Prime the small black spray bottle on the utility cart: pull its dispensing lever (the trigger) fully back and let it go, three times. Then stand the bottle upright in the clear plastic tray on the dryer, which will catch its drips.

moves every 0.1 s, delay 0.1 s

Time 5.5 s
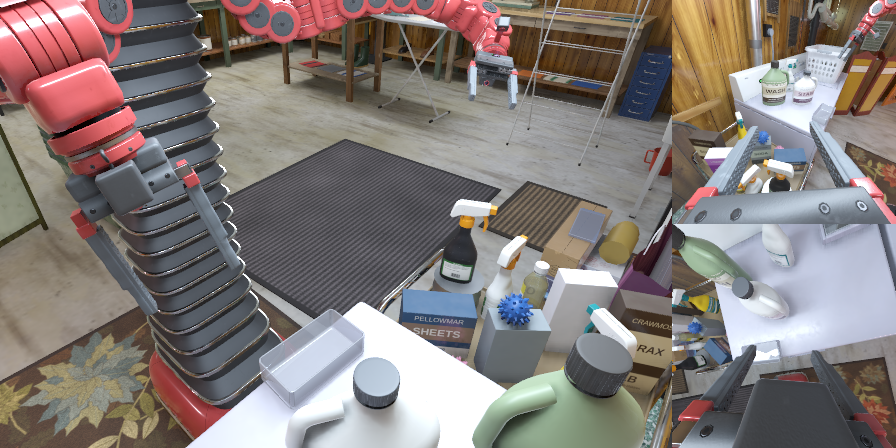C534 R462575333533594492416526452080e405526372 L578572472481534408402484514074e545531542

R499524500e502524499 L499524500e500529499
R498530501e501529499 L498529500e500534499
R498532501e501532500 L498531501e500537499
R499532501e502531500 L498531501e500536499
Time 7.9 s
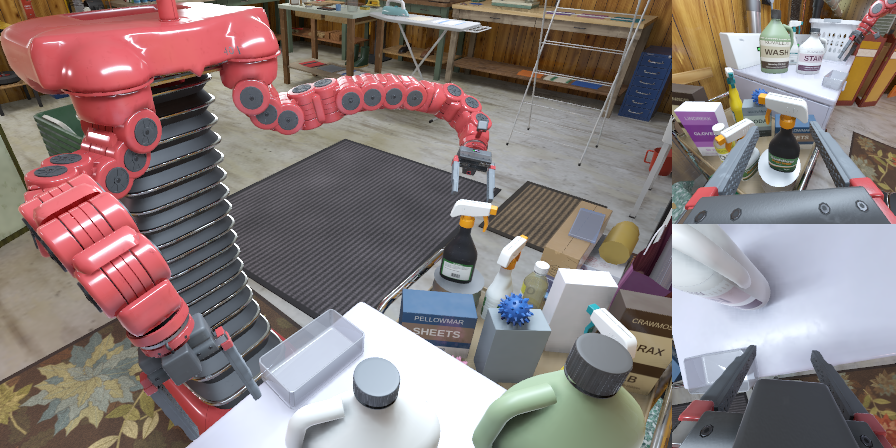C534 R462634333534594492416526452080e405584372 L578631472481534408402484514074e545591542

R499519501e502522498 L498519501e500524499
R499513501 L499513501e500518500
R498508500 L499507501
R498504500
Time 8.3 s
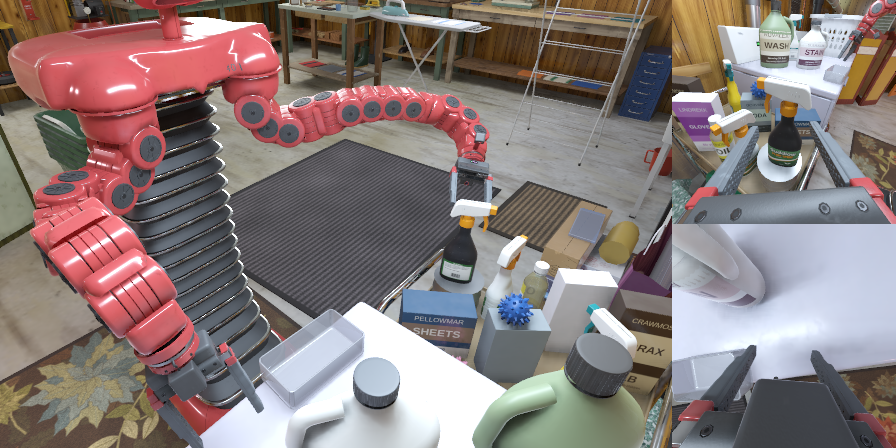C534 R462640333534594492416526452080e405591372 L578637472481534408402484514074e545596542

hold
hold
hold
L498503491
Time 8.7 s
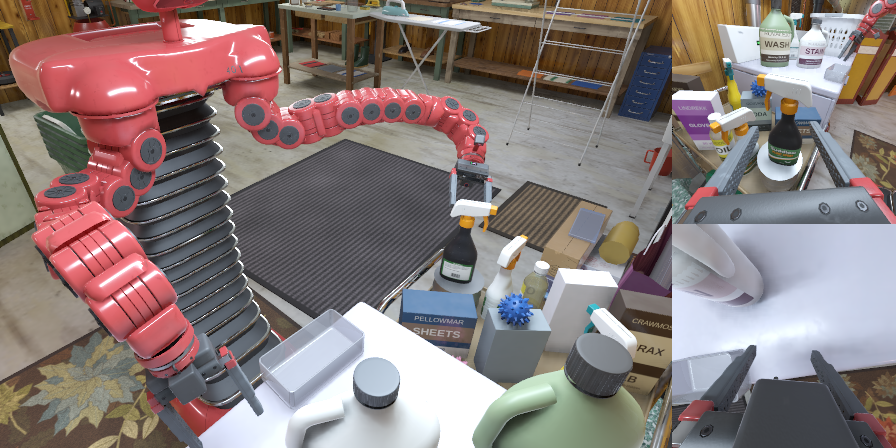C534 R462641333534594492416526452080e405591372 L578638472481534408402484514074e545597542

L497507482
L496510473
L495511470
L493511469
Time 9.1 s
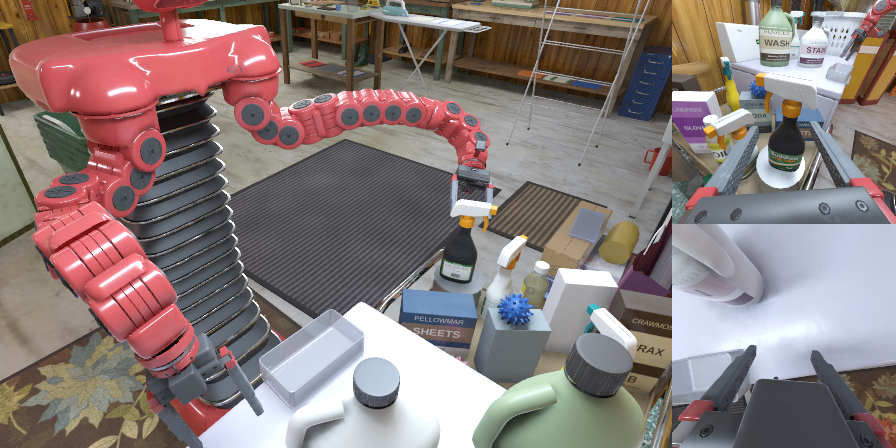C534 R462641333533594492416526452080e405591372 L578641465481534408402484515074e546598537

L492511470500500500500
L493509473500500500500
L494507478
L495502485
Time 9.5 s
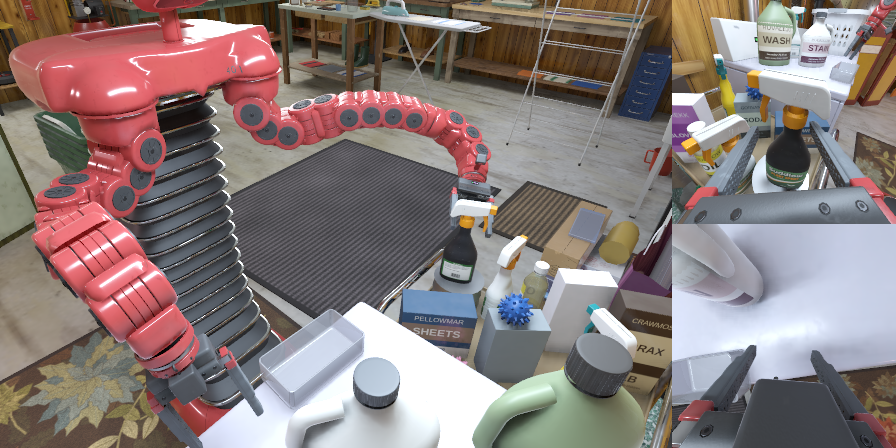C534 R462641333534594492416526452080e405591372 L576644456481534408402484515074e546599530

L497497493
L498494498
L499493501
L499495501
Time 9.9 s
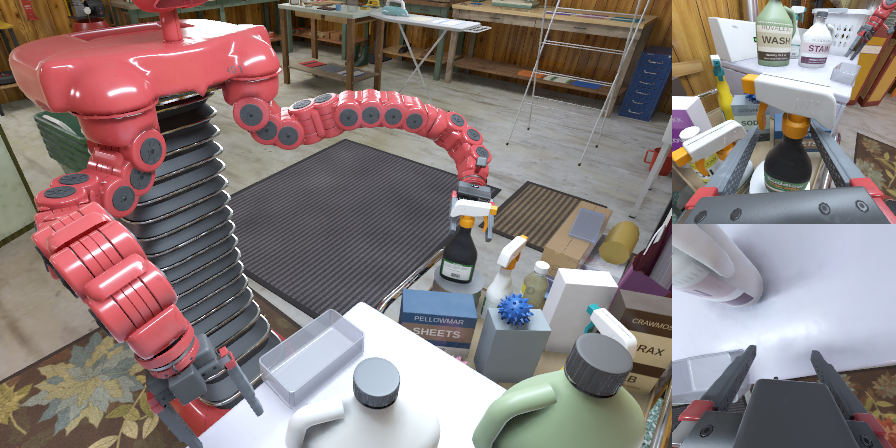C534 R462641333534594492416526452080e405591372 L575644454480534408402484515074e546597529

hold
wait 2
L500497501
L500496501
L500496501
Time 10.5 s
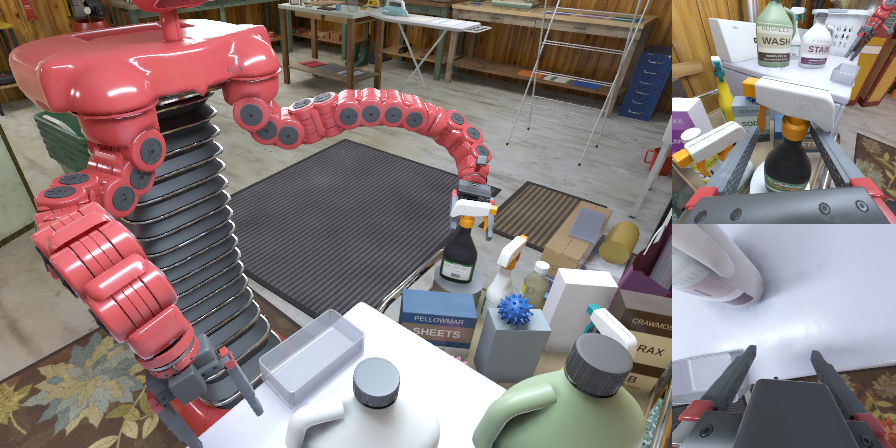C534 R462641333534594492416526452080e405591372 L576643454481534408402484515074e546596529

hold
hold
L499498501500500500464
hold
hold
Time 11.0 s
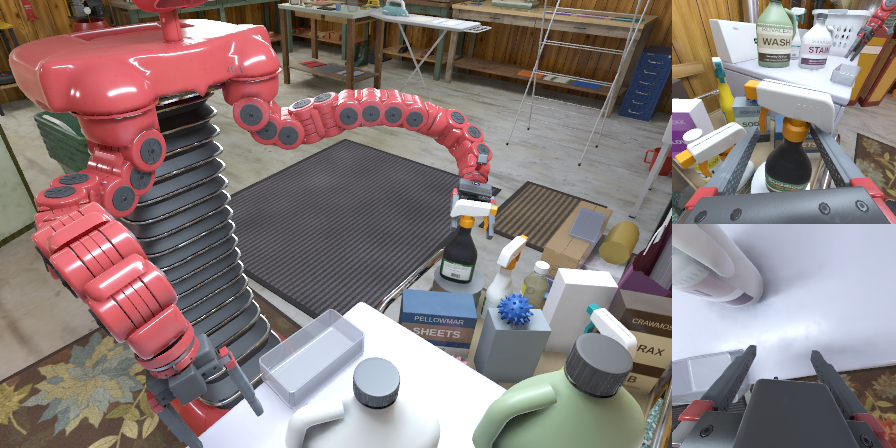C534 R462641333534594492416526452080e405591372 L576642454481534408402484515070e546596529

hold
hold
L499499500
hold
hold
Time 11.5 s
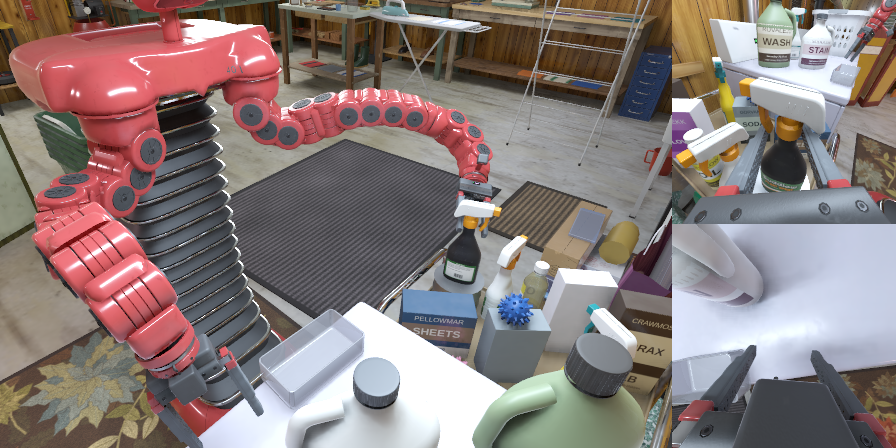C534 R462641333534594492416526452080e405591372 L576642454481534408402484515047e546596529

L499499500500500500524
hold
hold
hold
L498498501
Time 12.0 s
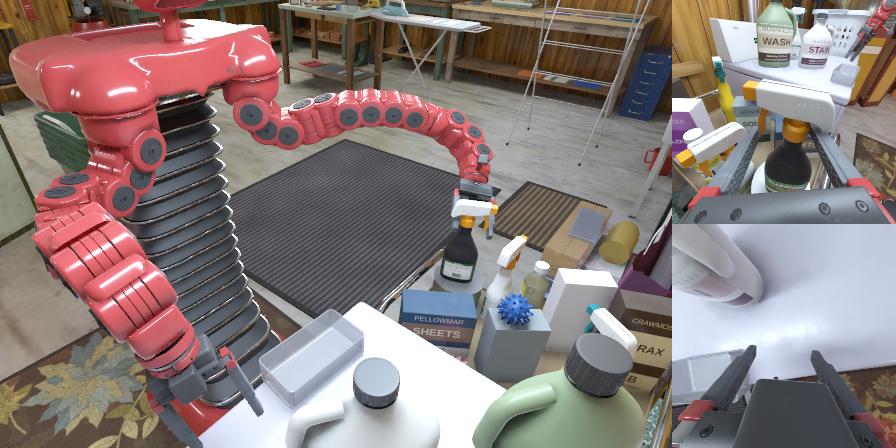C534 R462641333534594492416526452080e405591372 L576642454480534408402484515071e546597529

hold
hold
hold
L499498501500500500467
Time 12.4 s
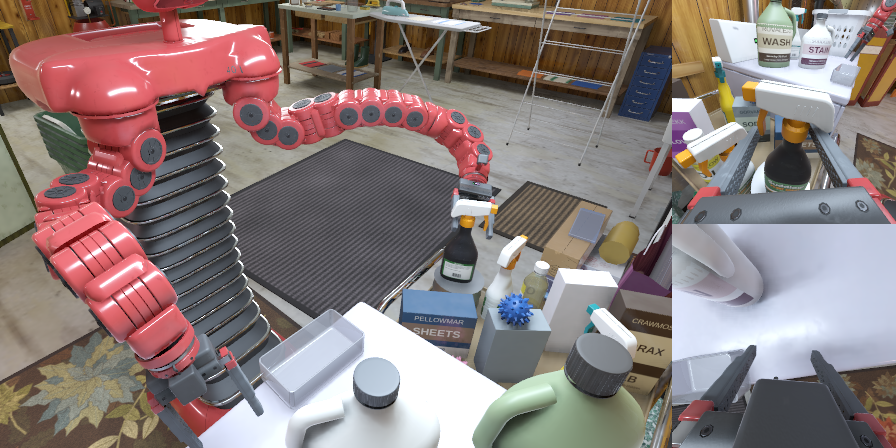C534 R462641333534594492416526452080e405591372 L576642454481534408402484515071e546596529

hold
hold
L499499500
hold
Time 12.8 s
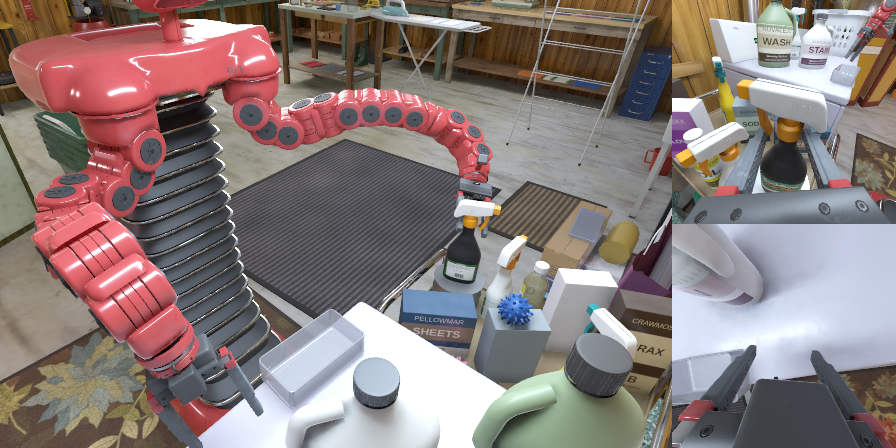C534 R462641333534594492416526452080e405591372 L576642454480534408402484515047e546596529

hold
hold
hold
L499499501500500500523
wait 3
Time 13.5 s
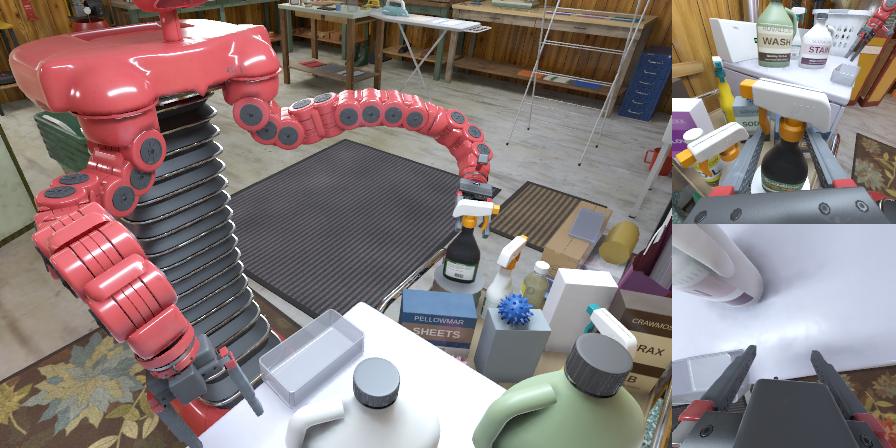C534 R462641333534594492416526452080e405591372 L576642454480534408402484515069e546597529

hold
L499498500
hold
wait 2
L498498501500500500467
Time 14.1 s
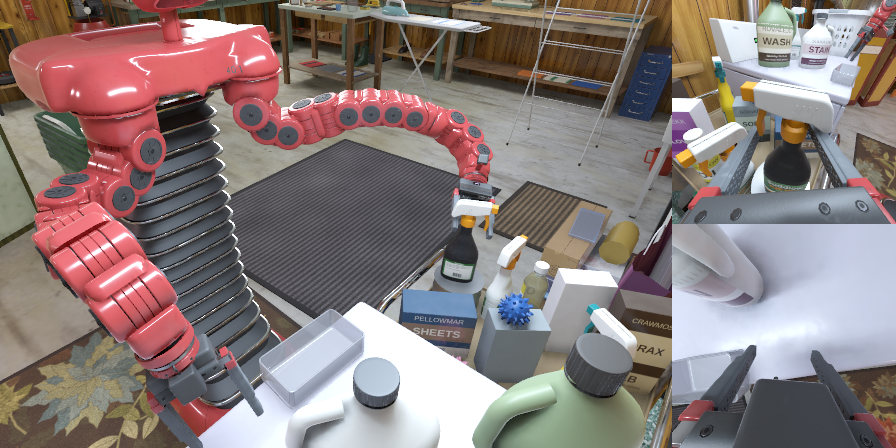C534 R462641333534594492416526452080e405591372 L576642454481534408402484515070e546596529

hold
hold
hold
hold
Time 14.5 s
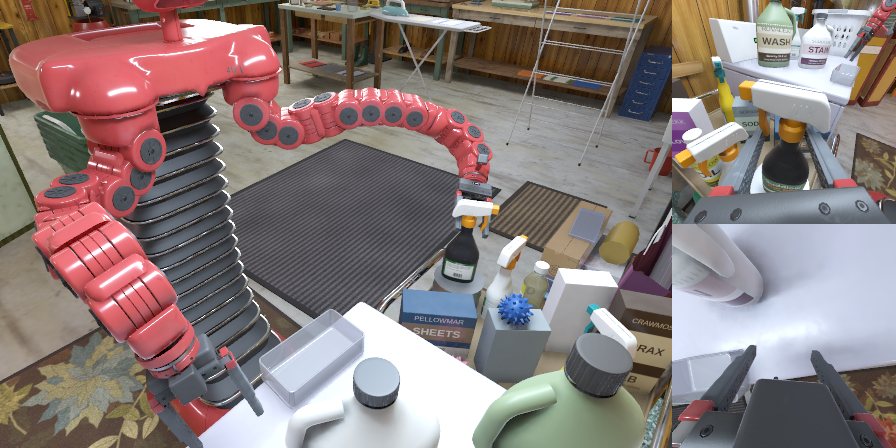C534 R462641333534594492416526452080e405591372 L576642454481534408402484515048e546596529

L499499500
hold
hold
L499499500500500500525
hold
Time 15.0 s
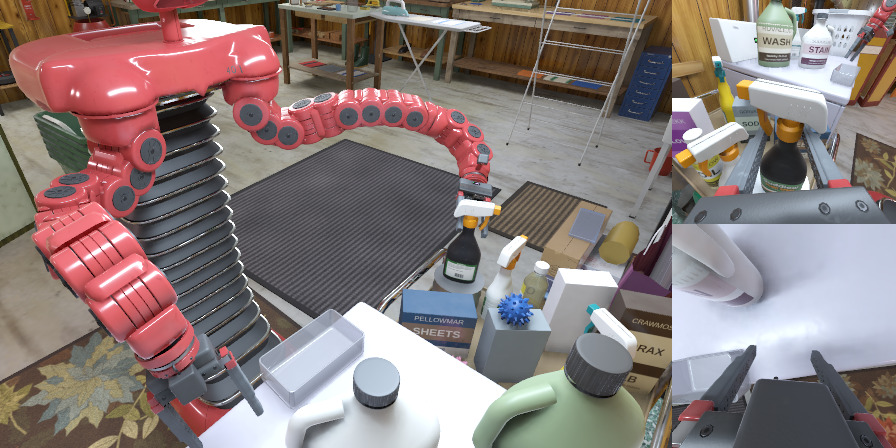C534 R462641333534594492416526452080e405591372 L576642454480534408402483515047e546596529

hold
hold
hold
hold
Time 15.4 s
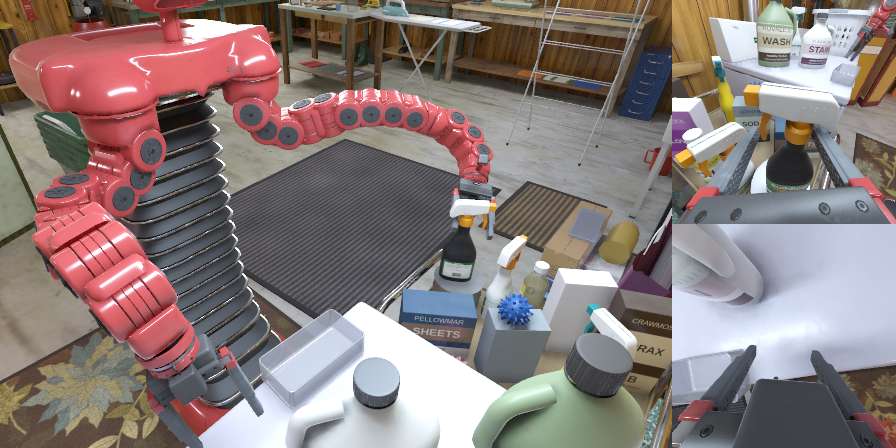C534 R462641333534594492416526452080e405591372 L576642454480534408402483515072e546596529

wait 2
L499500500499500498500
L499503500498500495500
L499507499498500491500
L499511498498500488500
L497510499498500488500
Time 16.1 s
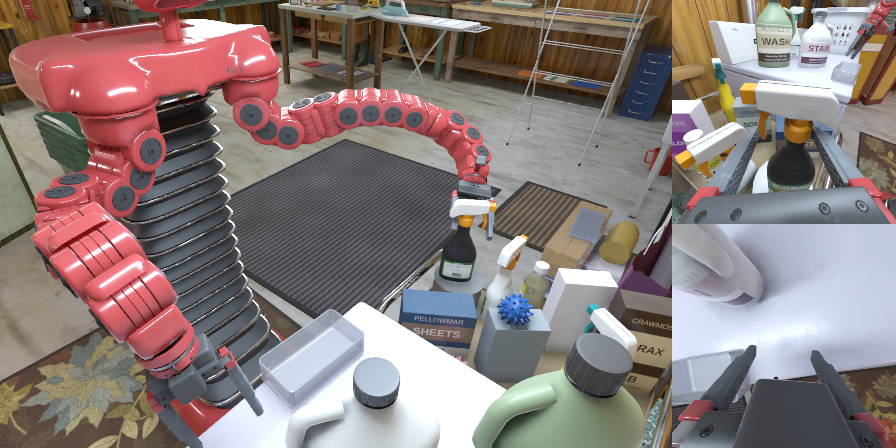C534 R462641333534594492416526452080e405591372 L576644453482534407402490515072e546596529

L492508501499500491500
L490504502499500495500e496496500
L493500502500500497500e496498501
Le498501501
